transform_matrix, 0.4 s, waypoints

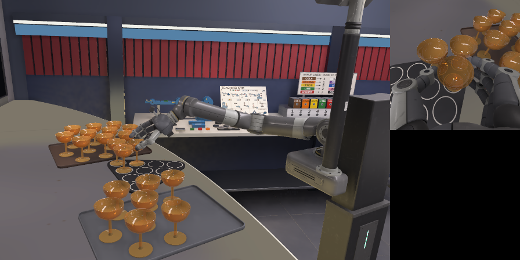R 512 706 112, 17 80 -58, 98 -20 0, 78, tips 0 -50 176, 30 44 178, 0 51 179, -30 44 178. Base. Camera -777 1115 575, 84 -45 -29, -46 -88 3
matrix: 0.113 0.980 0.167 0.512 0.567 -0.201 0.799 0.706 0.816 0.004 -0.578 0.112; gripper: 0.078; thumb: 0.000 -0.050 0.176; index: 0.030 0.044 0.178; middle: 0.000 0.051 0.179; ring: -0.030 0.044 0.178
base: 0.000 0.000 0.000

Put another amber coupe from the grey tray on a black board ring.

matrix: 0.113 0.980 0.166 0.512 0.567 -0.201 0.799 0.707 0.816 0.004 -0.578 0.112; gripper: 0.092; thumb: 0.000 -0.059 0.176; index: 0.030 0.056 0.178; middle: 0.000 0.060 0.179; ring: -0.030 0.056 0.178
